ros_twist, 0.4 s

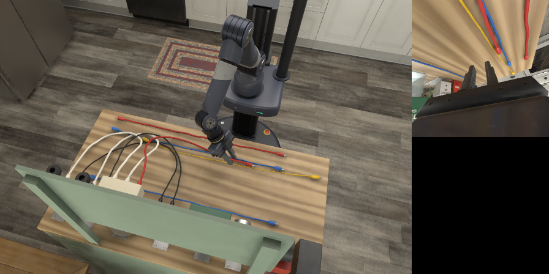R 514 18 92, 16 52 -84, -96 29 -1, 24. Base. Camera 1177 99 1288, -52 -15 -84, -26 97 -1

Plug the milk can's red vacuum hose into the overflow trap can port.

twist: {linear: {x: -0.082, y: 0.141, z: -0.068}, angular: {x: 0.00, y: -0.01, z: 0.54}}
gripper: {position: 0.024}
cmd_vel: {linear: {x: 0.000, y: 0.000}, angular: {z: 0.000}}
